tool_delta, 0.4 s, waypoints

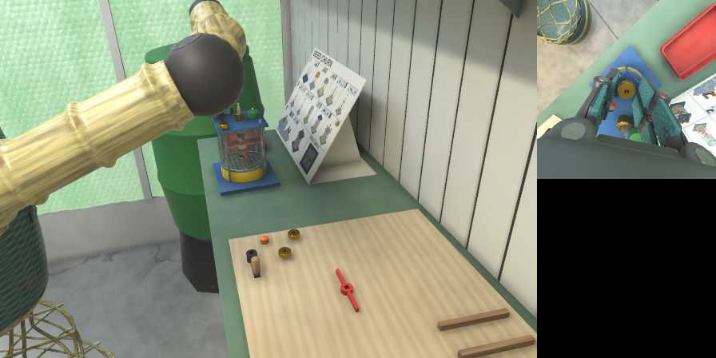R -156 363 1092, 0 100 0, 70 0 71, 32. Base. Camera 555, -3 47 88, 100 6 0

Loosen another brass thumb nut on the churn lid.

R500500500500500599500 B500500500
